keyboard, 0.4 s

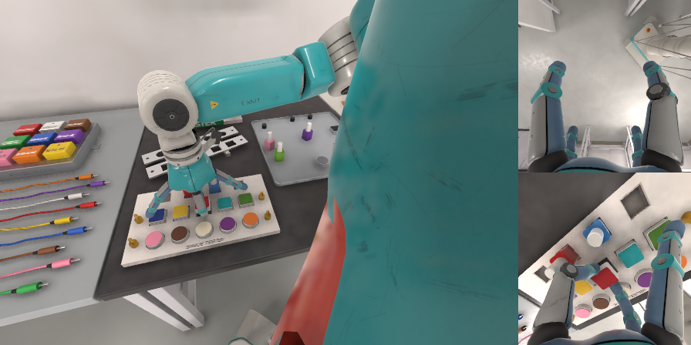R -119 337 251, 1 100 -1, 37 -1 -93, 24, tips 0 -18 122, 93 0 111, 0 19 122, -95 0 108. L -458 -151 -327, 0 100 0, 50 0 87, 126, tips 0 73 123, 73 0 123, 0 -73 123, -73 0 123. Base. Head -60 45. Camera 375, 0 71 71, 100 0 0

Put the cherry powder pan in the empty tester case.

R> f12 x14
